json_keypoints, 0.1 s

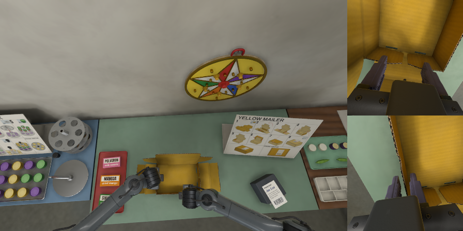R 152 -70 65, 1 0 -100, 100 2 1, 22. L 228 94 83, 1 0 -100, -100 -3 -1, 71. Base. Head 0 69. Camera 216 0 1032, 36 0 -93, 0 -100 0
{"right": {"points": [151.4, -69.5, 185.3, 131.2, -70.0, 65.2, 172.9, -69.1, 65.4]}, "left": {"points": [226.4, 93.8, 203.0, 182.2, 92.6, 82.5, 273.0, 94.9, 83.4]}, "base": [0.0, 0.0, 0.000], "head": [0.001, 1.199]}

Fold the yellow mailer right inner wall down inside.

{"right": {"points": [152.3, -70.5, 207.3, 129.2, -70.9, 87.2, 176.9, -70.2, 87.5]}, "left": {"points": [227.4, 94.0, 195.5, 181.5, 92.9, 75.5, 273.4, 95.0, 75.5]}, "base": [0.2, 0.0, 0.000], "head": [0.004, 1.198]}
